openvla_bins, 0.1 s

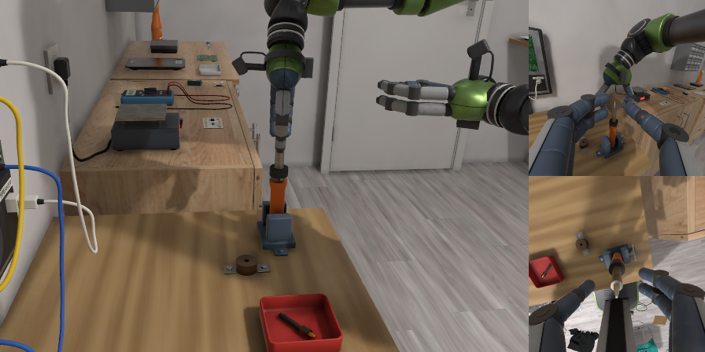R 28 -70 888, -4 92 40, 3 -40 92, 60, tips 0 -39 145, 12 38 147, -12 37 147. L 191 -129 789, -93 -16 34, 38 -35 86, 22, tips 0 20 146, 12 -19 147, -12 -19 146. Camera 491, 4 -92 -40

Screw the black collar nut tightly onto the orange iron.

133 112 130 128 128 128 121 128 128 128 128 128 128 128 128 128 128 128 128 128 128 128 44 128 128 128 128 128 128 128 128 128
